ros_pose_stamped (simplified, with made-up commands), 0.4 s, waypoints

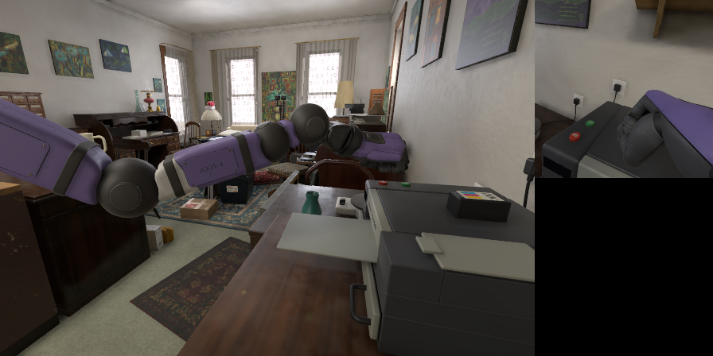R 487 -673 225, 54 -31 -78, 5 -92 40, 0, tips 22 45 80, 18 50 119, 6 36 87, -9 31 78, -20 32 71. Base. Camera -130 -594 370, 91 31 -28, 32 -95 -1
pose: {position: {x: 0.4869, y: -0.6734, z: 0.2245}, orientation: {x: 0.940, y: 0.083, z: 0.272, w: 0.187}}
gripper: {position: 0.0000}
thumb: {thumb_x: 0.0216, thumb_y: 0.0446, thumb_z: 0.0800}
index: {index_x: 0.0176, index_y: 0.0501, index_z: 0.1193}
middle: {middle_x: 0.0064, middle_y: 0.0362, middle_z: 0.0873}
ring: {ring_x: -0.0091, ring_y: 0.0315, ring_z: 0.0783}
little: {little_x: -0.0197, little_y: 0.0320, little_z: 0.0710}
base: {forward: 0.0000, left: 0.0000, turn_left: 0.000}

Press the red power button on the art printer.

pose: {position: {x: 0.4858, y: -0.6737, z: 0.2244}, orientation: {x: 0.941, y: 0.083, z: 0.272, w: 0.187}}
thumb: {thumb_x: 0.0214, thumb_y: 0.0451, thumb_z: 0.0806}
index: {index_x: 0.0175, index_y: 0.0496, index_z: 0.1186}
middle: {middle_x: 0.0064, middle_y: 0.0362, middle_z: 0.0865}
ring: {ring_x: -0.0091, ring_y: 0.0314, ring_z: 0.0781}
little: {little_x: -0.0196, little_y: 0.0320, little_z: 0.0709}
base: {forward: 0.0757, left: 0.0001, turn_left: -0.002}
